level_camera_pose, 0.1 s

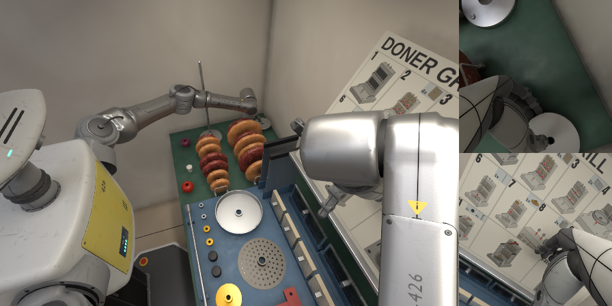R 215 388 208, 0 100 0, 96 0 28, 104, tips 9 -10 133, 25 112 135, 7 113 135, -11 113 131. L 123 863 975, 65 68 35, 60 -73 32, 35, tips 14 -26 134, 26 -76 135, 7 -78 136, -11 -43 71. Base. Camera 899, -3 75 66, 100 4 0
R554597302500600500596500528104t500500500i500500500m500500500r500500500 L531716494565568535560427532035t500500500i500500500m500500500r500500500 B500500500

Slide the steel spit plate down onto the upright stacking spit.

L531716494564568536559426533046t499505500i500496501m499485501
